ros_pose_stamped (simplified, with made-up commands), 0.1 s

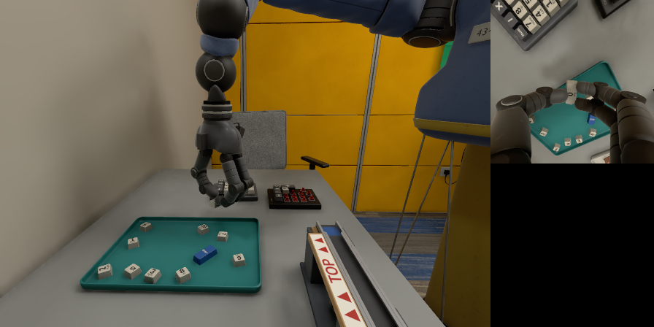R 780 -138 62, 2 -1 -100, -53 85 -1, 11, tips 0 -18 159, 15 15 160, -15 15 161. Base. Camera 881 320 286, -32 -90 -29, -94 34 -1
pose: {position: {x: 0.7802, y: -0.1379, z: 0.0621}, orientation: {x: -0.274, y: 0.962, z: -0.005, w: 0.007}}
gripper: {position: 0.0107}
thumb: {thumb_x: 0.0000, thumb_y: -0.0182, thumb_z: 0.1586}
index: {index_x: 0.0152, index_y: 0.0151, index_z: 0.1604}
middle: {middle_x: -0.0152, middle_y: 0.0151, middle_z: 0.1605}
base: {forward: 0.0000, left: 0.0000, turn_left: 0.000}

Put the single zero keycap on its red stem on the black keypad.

pose: {position: {x: 0.7163, y: -0.1398, z: 0.0651}, orientation: {x: -0.352, y: 0.936, z: -0.002, w: 0.000}}
gripper: {position: 0.0000}
thumb: {thumb_x: 0.0000, thumb_y: -0.0136, thumb_z: 0.1561}
index: {index_x: 0.0152, index_y: 0.0118, index_z: 0.1589}
middle: {middle_x: -0.0152, middle_y: 0.0113, middle_z: 0.1590}
